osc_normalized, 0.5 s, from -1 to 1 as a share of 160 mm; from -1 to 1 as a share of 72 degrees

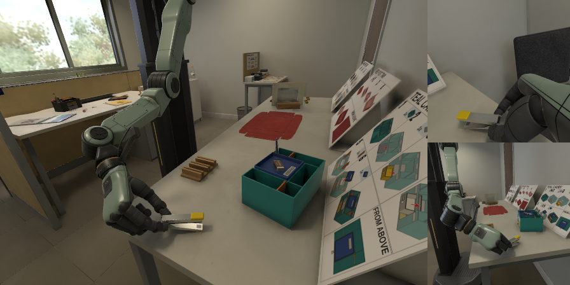R 503 -480 815, 52 47 -71, 67 -74 0, 6, tips 20 38 148, 22 73 150, 8 52 83, -13 49 74. Base. Camera 832 -624 1154, -64 64 -41, 73 68 -7

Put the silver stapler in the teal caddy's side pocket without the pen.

[0.088, 0.135, 0.419, -0.148, -0.054, 0.140, 1.00, 0.010, 0.042, -0.011, 0.003, -0.039, -0.010, 0.001, 0.008, -0.032, 0.000, 0.010, -0.029, 0.000, 0.000, 0.000]
